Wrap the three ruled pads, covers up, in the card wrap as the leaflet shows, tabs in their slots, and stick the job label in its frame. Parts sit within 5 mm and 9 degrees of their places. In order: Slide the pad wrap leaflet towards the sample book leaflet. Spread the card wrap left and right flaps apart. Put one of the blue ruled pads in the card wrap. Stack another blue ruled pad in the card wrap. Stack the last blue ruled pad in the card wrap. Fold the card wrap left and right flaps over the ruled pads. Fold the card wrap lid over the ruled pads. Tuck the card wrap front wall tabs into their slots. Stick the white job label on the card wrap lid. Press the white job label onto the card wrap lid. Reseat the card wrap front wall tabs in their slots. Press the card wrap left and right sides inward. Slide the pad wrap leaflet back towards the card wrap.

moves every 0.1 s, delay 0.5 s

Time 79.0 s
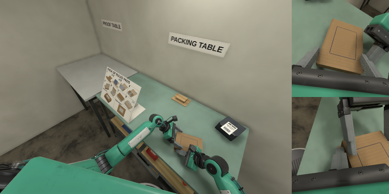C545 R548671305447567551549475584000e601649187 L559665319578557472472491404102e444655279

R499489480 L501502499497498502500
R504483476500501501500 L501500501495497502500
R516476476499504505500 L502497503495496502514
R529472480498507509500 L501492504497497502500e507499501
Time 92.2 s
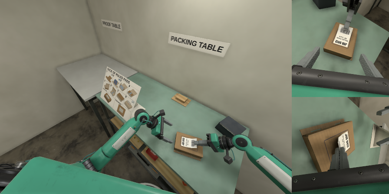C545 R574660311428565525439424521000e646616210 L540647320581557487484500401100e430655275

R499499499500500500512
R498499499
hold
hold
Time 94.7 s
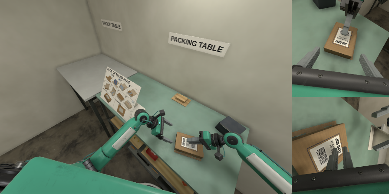C545 R565659314428565525439424521012e643621215 L540647320581557487484500401100e430655275

hold
hold
R499497499
R497491500
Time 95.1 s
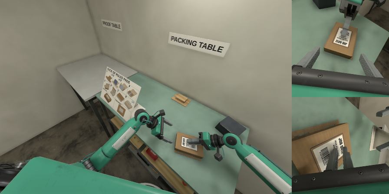C545 R565663314427565524439424520012e642622215 L540647320581557487484500401100e430655275

R487488503
R477490506
R480498505
R488506502
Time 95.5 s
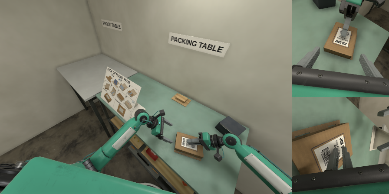C545 R566663314427564524439423520010e642623215 L540648320581557487484500401100e430655275

R495510501
R498511499
R499506499
R499502499
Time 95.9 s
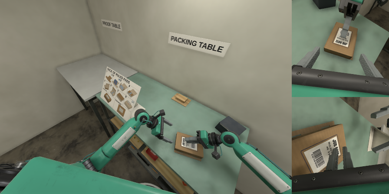C545 R560659316428565524439424520012e640624218 L540647320581557487484500401100e430655275

R499496499
R501489498
R514486494
R527488489
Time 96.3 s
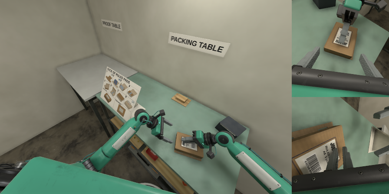C545 R558663317428565524439424520012e639626219 L540647320581557487484500401100e430655274

R531495488
R528502489
R518506493
R508508497
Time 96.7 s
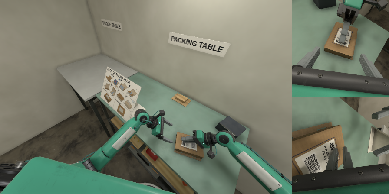C545 R558661316428565524439424520012e639626219 L540648320581557486484499401100e430655274

R501511498
R499511499
R499506499
R499504499
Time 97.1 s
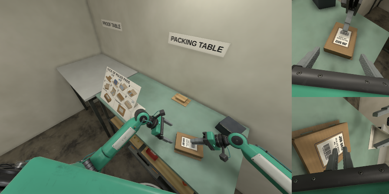C545 R571659312428565524439424520012e645618213 L540647320581557487484500401100e430655275

hold
hold
R498490499500500499540 L481495500500499500500
R497477499499501499540 L462491500500497500500
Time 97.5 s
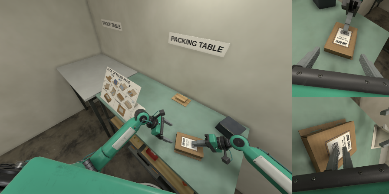C545 R573663312427564524439423520011e645618211 L540647320581557487484500401100e430655275

R492476497495504501540 L453489499500496500500e465497487
R487482494491508503540 L453488498500496500500e467496486
R484488493488511503540 L455489499500496500500e466495487
R484491493487511503520 L456489499500496500500e466493487
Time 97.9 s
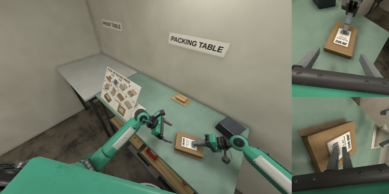C545 R573663312427564524439423520013e645618211 L539647320581557487484500401100e430655275

R483492493487511504500 L455489500500496500500e466491486
R482492493487512504500 L455490500500496500500e466490485
R484493494487512504500 L455490499500497499500e466489484
R486495495488511504500 L455489499500497499500e467487483
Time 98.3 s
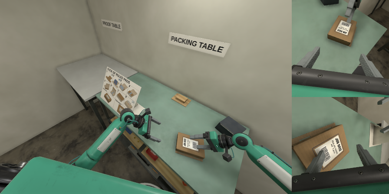C545 R570654310428565524443425532091e647615212 L520643320581558492490500401100e416654270

R487499496487511504500 L455489500500496500500e468485482
R489503497487512504500 L456490500500496500500e470485481
R492506499488512504500 L456490499500496500500e472485480
R495508500488511504500 L456490499500496500500e474484479
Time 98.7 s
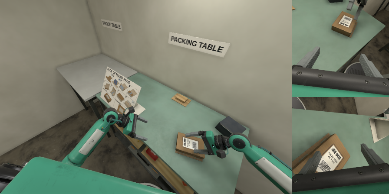C545 R563651307429566524455431556100e647615212 L500638320582558497496500400100e400650263

R497511501487511504500 L456490499500496500500e477484478
R499514503487512504500 L459491499500496500500e482485480
R499515503487512504500 L474494499
R499515503489511504500
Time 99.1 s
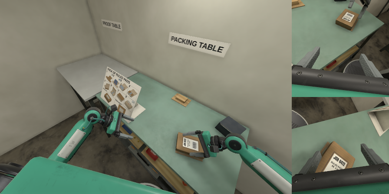C545 R558652306429566523471441576100e646618214 L481634320582557501502500400100e386644255

R501520504493507503500 L500500500
R502523504497503501500
R502515505
R502505507
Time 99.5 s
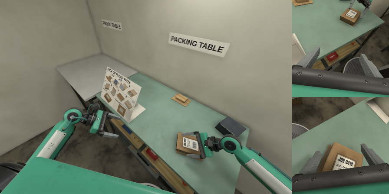C545 R557656307428566523486455588100e643621214 L465630320582557506507500400100e376637245

R503500511
R505499516
R508499520
R509500524
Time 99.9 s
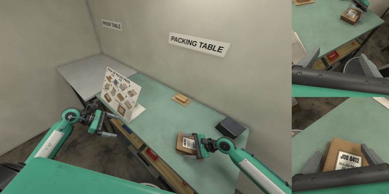C545 R557666310428566523498465594100e640625214 L462630320582557506508500400100e375637243

R509500527
R510499529
R510499530
R510499530
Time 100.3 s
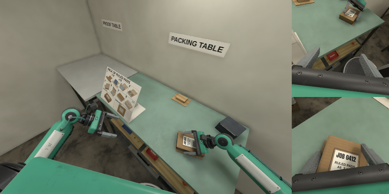C545 R559666316428566523498465594100e638627218 L462630320582557506508500400100e375637244

R510499530
R510499529
R509499526 L500499499
R508499524
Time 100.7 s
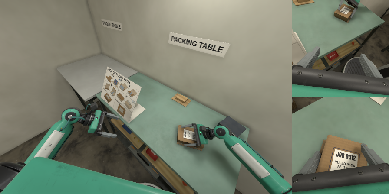C545 R563666328428566523498465594100e636629227 L462630320582557506508500400100e375637244

R507500519
R505500516
R504499512
R503498507
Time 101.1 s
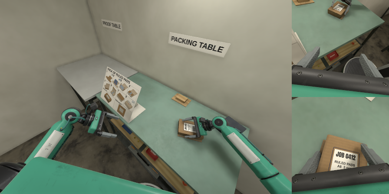C545 R568666341428566523498465594100e632631237 L462630320582557506508500400100e375637243

R501496500
R498492493500500500500
R498483491497503501500
R499473492494505502500
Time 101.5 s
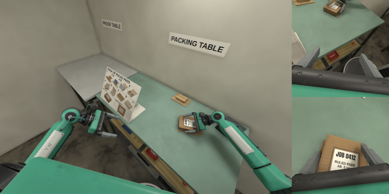C545 R570666350428566523498465594100e630631245 L462630320582557506508500400100e375637243

R498466493492508503500
R495465493491509503500
R496477495494506502500
hold
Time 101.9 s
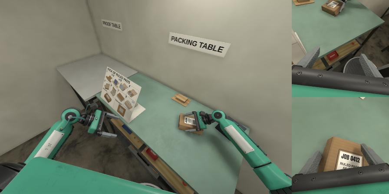C545 R570665350428566523498465594100e630630245 L462630320582557506508500400100e375637243

hold
hold
hold
hold
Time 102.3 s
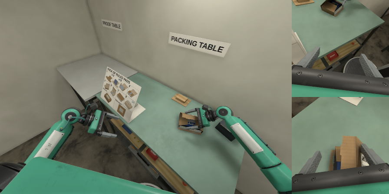C545 R569650347429566524511477597100e634627244 L462630320582557506508500400100e375637243

L501499499
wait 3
L522499499
L543498500499500500500
L552497501499499500500e527518533
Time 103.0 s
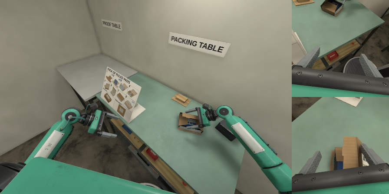C545 R569650347429566524512478597100e634626244 L462630320582557506508500400100e375637243

L552497501499499500500e533519531
L552497499499499500500e536518531
L551497500499499500500e539517530
L550497503e543516530
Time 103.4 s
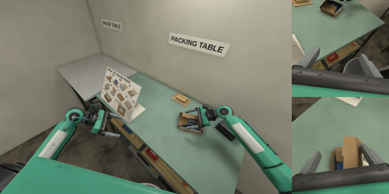C545 R569650347429566524512478597100e634626245 L469630320582557506508499400100e377638246

L550498506499499500500e545513529
L549500510e545510528
L547502515499499500500e544507526
L545503520498498500500e544504525
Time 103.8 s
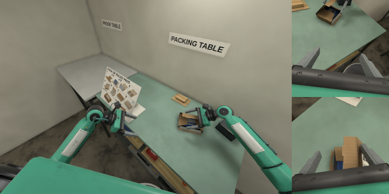C545 R569650346429566524512478597100e634626244 L491629321582557506509497400100e389645259

L543504526498497499500e542501524
L539505531498497499500e538499523
L535507534498496500500e535496522
L531508537498496500500e532494521
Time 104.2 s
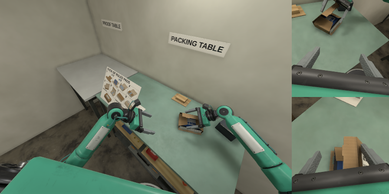C545 R569650346429566524511478597100e634626244 L513629325582558506510496401100e408651272

L528509540498496499500e530492521
L525509542498497499500e528490522
L523509543498497500500e528487522
L523510543498496500500
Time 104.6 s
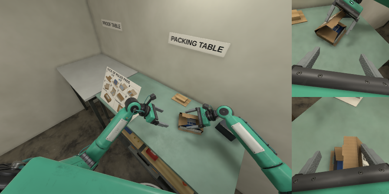C545 R569650346429566524511478597100e634626244 L529631335582557506513493401100e426652282

L524510543498496499500
L523512540498497499500
L521514537499498500500
L518516531500500500500e524484516
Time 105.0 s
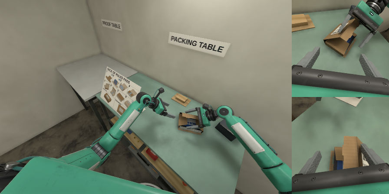C545 R569650346429566524512478597100e634626244 L544635355582557508518489402100e439648291

L515517524500502500500e523485514
L514519521500503500500
L513519519500503500500
L507511511
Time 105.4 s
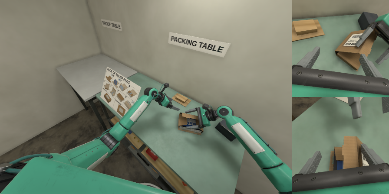C545 R569650346428566524512478597100e634626244 L554640371582557509521486403100e450642301

L500503503
L498499499
hold
hold
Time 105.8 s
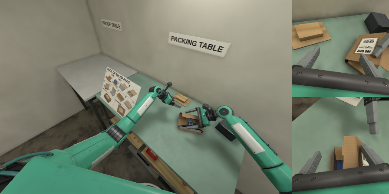C545 R569650346429566524512478597100e634626244 L563649384582558506518485403100e460634307

hold
hold
L498499500
hold
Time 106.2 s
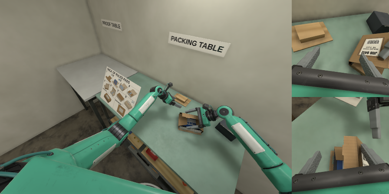C545 R568650346429566524512478597100e634626244 L564651386582558505517485403100e462632309

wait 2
R499499499499500500500 L508507492501507499500
L516515485501512499500
L514515486500510499500
R500497499 L506510490500506500500
R503486498 L501503491500504500500
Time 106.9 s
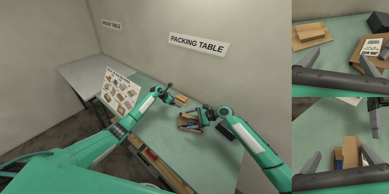C545 R569650346428566524512478597100e634626244 L564651386582558506517485403100e462632309

R507475496 L499498491500503500500
R507472490500502500500 L497498488499502500500
R505477482500504500500 L496500484
R502487473500506501500 L495502481499501500500
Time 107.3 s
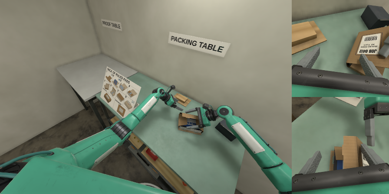C545 R569650346428566523512478597100e633626244 L569656382582557496505486401100e466630310

R500497468501510502500 L494503479498501500500e496511489
R497507468501513502500 L494506478499502500500e496512488
R494513471501515502500 L495509477500502500500e495512488
R490516479501516502500 L495512479500502501500e495510489
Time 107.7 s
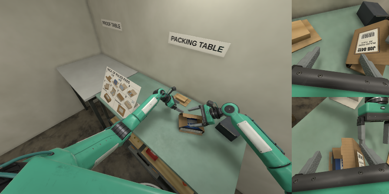C545 R571642344429566524513478597100e637623242 L569657378582557492500485401100e466630309

R488518486501516502500 L496513481500503501500
R488518492501515502500 L499512484500503500500
R490515496502513501500 L501509486501503500500
R494508498501507501500 L501505491
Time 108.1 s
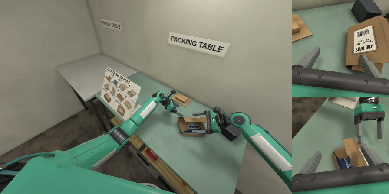C545 R572640332432564535527478594100e642620227 L568658370582557489499483401100e463636304

R497502499500502500500 L500502497
hold
hold
R506502491500501503460
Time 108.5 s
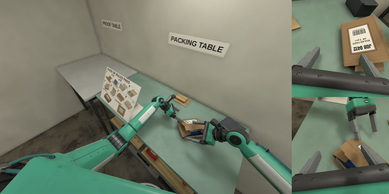C545 R568648325440561551549478584100e641623214 L567663362581557486495482402100e461640300

R513506482499502505460
R515508478498503506460
R515508480498503506460e511481478
R516511484498503507460e509483481
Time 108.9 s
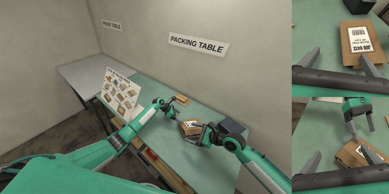C545 R566651325443561556555477581100e639625212 L567665360581557485494483402101e461641299

R518514488498504508471e504488483
R519517497499504510500
R517519505499504510500
R514520510499504509500
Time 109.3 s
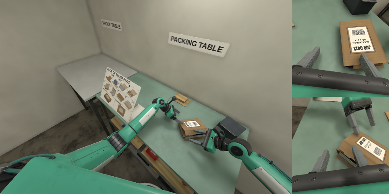C545 R571653319441558556558482579050e642620204 L567665360581557485494483402100e461641299

R510518513499503507500
R505514515500502503500
R501510514
R499505508
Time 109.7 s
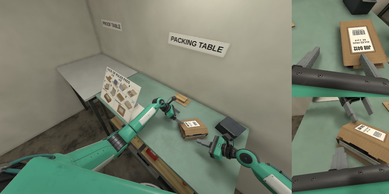C545 R579659315437551558564492576000e644616196 L567665360581557485494483402100e461641300

hold
hold
hold
hold
